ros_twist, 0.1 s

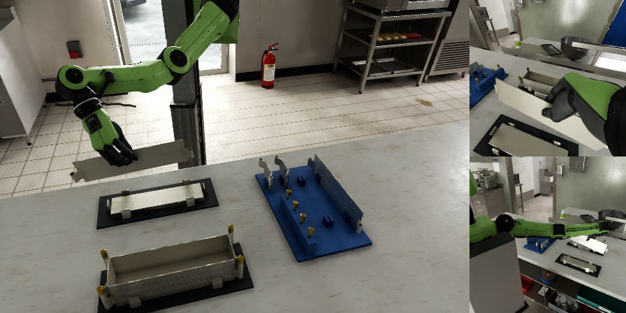R -125 -730 228, 42 20 -88, 32 -95 -6, 0, tips 15 40 124, 20 54 125, 4 53 125, -12 51 121. Base. Camera 161 -1375 712, -3 80 -60, 100 4 0

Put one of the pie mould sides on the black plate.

twist: {linear: {x: -0.076, y: 0.070, z: -0.106}, angular: {x: -0.56, y: 0.12, z: 0.18}}
gripper: {position: 0.000}
thumb: {thumb_x: 0.000, thumb_y: 0.000, thumb_z: 0.000}
index: {index_x: 0.000, index_y: 0.000, index_z: 0.000}
middle: {middle_x: 0.000, middle_y: 0.000, middle_z: 0.000}
ring: {ring_x: 0.000, ring_y: 0.000, ring_z: 0.000}
cmd_vel: {linear: {x: 0.000, y: 0.000}, angular: {z: 0.00}}
